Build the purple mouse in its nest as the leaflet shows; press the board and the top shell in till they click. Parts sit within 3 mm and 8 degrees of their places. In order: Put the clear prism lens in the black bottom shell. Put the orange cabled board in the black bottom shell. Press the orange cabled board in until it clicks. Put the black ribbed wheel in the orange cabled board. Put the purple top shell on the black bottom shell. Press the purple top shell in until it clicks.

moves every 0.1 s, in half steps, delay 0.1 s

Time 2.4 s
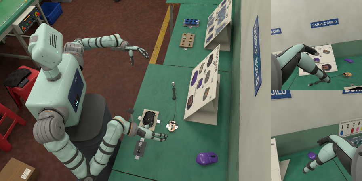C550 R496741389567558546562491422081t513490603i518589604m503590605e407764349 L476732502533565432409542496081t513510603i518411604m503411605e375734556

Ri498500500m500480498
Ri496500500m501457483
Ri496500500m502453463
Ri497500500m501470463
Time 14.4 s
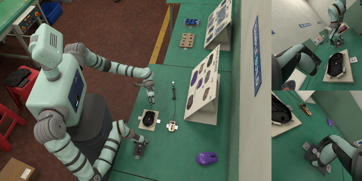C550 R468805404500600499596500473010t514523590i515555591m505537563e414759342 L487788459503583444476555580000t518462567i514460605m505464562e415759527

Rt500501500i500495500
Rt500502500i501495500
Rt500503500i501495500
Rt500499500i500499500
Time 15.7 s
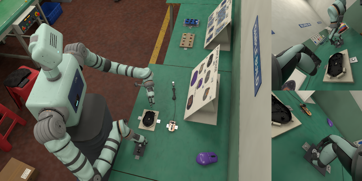C550 R468805404500600499596500473005t515525590i516550592m505537556e414759342 L487788459503583444476555580000t518462567i514460605m505464562e415759527

Rm500501498
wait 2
R499488499
R499474501
R503464514
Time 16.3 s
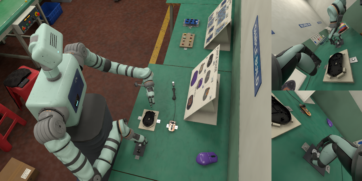C550 R468804404500600499596500473006t515525590i516550592m505538554e414759342 L487788459502583444476555580000t518462567i514460605m505464562e415759527

R509460533
R520472561500502500500e530510563
R530486588e542506587
R532494600500502500500e542502598
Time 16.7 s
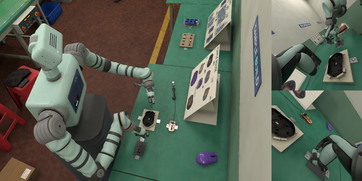C550 R471798414500600500596500472006t515525590i516550592m505538554e417760350 L487788458503583444476554580000t518462567i514460605m505464562e415759527

R532498600e539494598
R531500595e537486593
R528500590501502499500e534478587
R521504571e527476568
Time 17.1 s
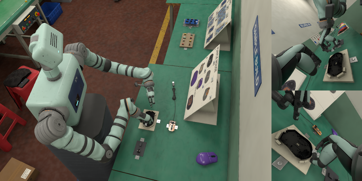C550 R479798436499600499596501471006t515525590i516550592m505538554e426759372 L487788459503583444476555580000t518462567i514460605m505464562e415759527

R515510550e520480547
R508516526e515486524
R503518509e513490507
R500510500501500499500e508494500
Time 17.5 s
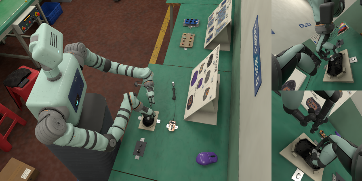C550 R482801446499600499595500470006t515525590i516550592m505538554e430755383 L487788459502583444476555580000t518462567i514460605m505464562e415759527

hold
hold
hold
R497504500
R496510501
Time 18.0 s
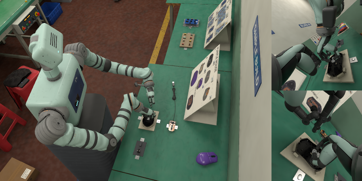C550 R482802446500600499595500470006t515525590i516550592m505538554e431754383 L487788459503583444476555580000t518462567i514460605m505464562e415759527

R497510500
R497508497
hold
hold
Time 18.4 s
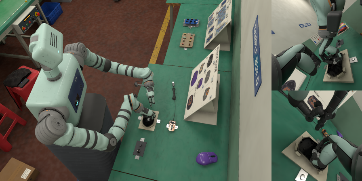C550 R482805446500600499595500470006t515525590i516550592m505538554e431755383 L487788459503583444476555580000t518462567i514460605m505464562e415759527

hold
Rt500502499i500498499
Rt501500500i500499500
Rt500499500i500501500
Rt500498500i500502500
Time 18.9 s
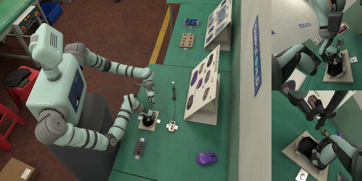C550 R482805446500600500595500470006t515525591i515550592m505538554e431755383 L487788459503583444476555580000t518462567i514460605m505464562e415759527

Rt499497500i500503500
hold
hold
hold
hold
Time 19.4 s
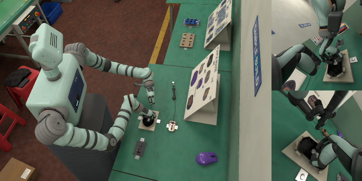C550 R482805446500600500595500470010t515522590i515552592m505538554e431755383 L487788459503583444476555580000t518462567i514460605m505464562e415759527

hold
R499480499t500494501i499508500m500499502
R501462499t499487500i498516499m500499505
R516450488t498487500i498515499m500500505
R536448474501498499500t498493500m500500505e524482479
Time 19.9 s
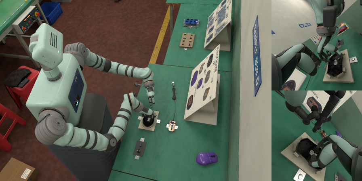C550 R482801446500600500595500470019t514517591i515560592m505537556e431755383 L487788459502583444476555580000t518462567i514460605m505464562e415759527

R559466460t499498500i499503500m500500504e537472469
R574486450e540466470
R582496446e539466471
R582498446e537464475
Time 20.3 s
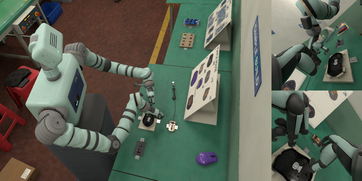C550 R494794438500600500596500471030t513510591i513569591m505537562e437750378 L487788459503583444476555580000t518462567i514460605m505464562e415759527

R573500449501498499500
R562500457
R543508470
R524516479
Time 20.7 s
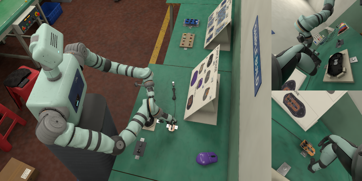C550 R509795429500600501596500472030t513510591i513568591m505537562e444743373 L487788459503583444476555580000t518462567i514460605m505464562e415759527

R511510489
hold
hold
hold
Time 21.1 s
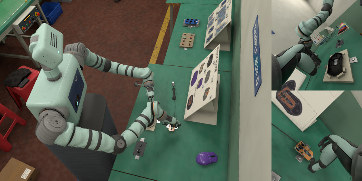C550 R515798425500600501596500472030t513510591i513568591m505537562e445742374 L487788459503583444476555580000t518462567i514460605m505464562e415759527

hold
R499512499
R499528499499500501500
R499530499
R497526500
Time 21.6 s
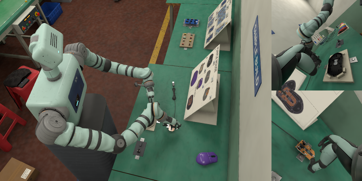C550 R515801425500600500596500472030t513510591i513568591m505537562e445742375 L487788459503583444476555580000t518462567i514460605m505464562e415759527

R496520499
R497512497
R497504497
hold
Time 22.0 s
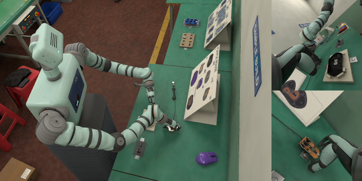C550 R515806425499600500596500472030t513510591i513568591m505537562e444743377 L487788459503583444476555580000t518462567i514460605m505464562e415759527

hold
hold
R500496500t501504499i501495500
hold
Rt501505500i501495500
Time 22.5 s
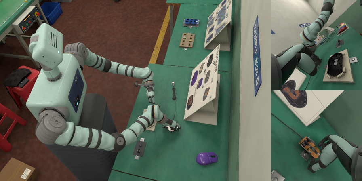C550 R515806425500600500596500472029t513511591i513567591m505537562e444743377 L487788459503583444476555580000t518462567i514460605m505464562e415759527

Rt500504500i500495500
Ri500495500
Rt500502500i500495500
Rt501502500i501495500
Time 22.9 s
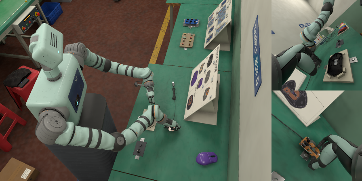C550 R515806425500600500596500472020t513516590i514561591m505537562e444743378 L487788459503583444476555580000t518462567i514460605m505464562e415759527

Rt500498500i500499500
Rt500501499i500498499m500500499
R499498499t500503499i501497499m500500497
Rt500505499i501496499
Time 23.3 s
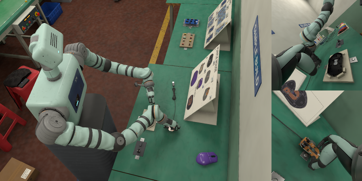C550 R515806425500600500596500472020t514515590i514559591m505537562e444743378 L487788459502583444476555580000t518462567i514460605m505464562e415759527

Rm500500497
Ri500494498m500500497
Rt500505499
R499496499t500505498m500500497
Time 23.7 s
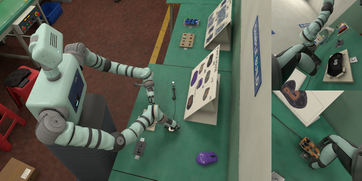C550 R515806425500600500596500472019t514517591i514559592m505537558e444743378 L487788459503583444476555580000t518462567i514460605m505464562e415759527

R497488497
R497476497
R491460503i501493498m500500498
R482450507e503496483
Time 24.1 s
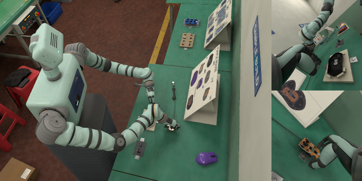C550 R515803425499600500596501472019t514517591i514559592m505537555e444743376 L487788459502583444476555580000t518462567i514460605m505464562e415759527

R454460522e495508489 L494498500
R427474540m500501499e479524501 L492500500
R414486547e469534514 L492500500500498500500
R411494549e464536521 L490500501
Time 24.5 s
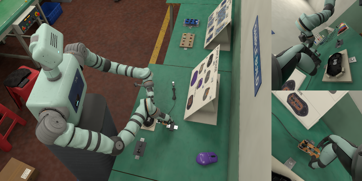C550 R504796432500600500596500472019t514517591i514560592m505537553e442745374 L486789459503583444475555580000t518462567i514460605m505464562e415759527

R414498547e463534525 L490500501
R422500543e464530526 L492500500500498500500
R437506533e471522525 L493500498
R456512523e480516519 L493500498
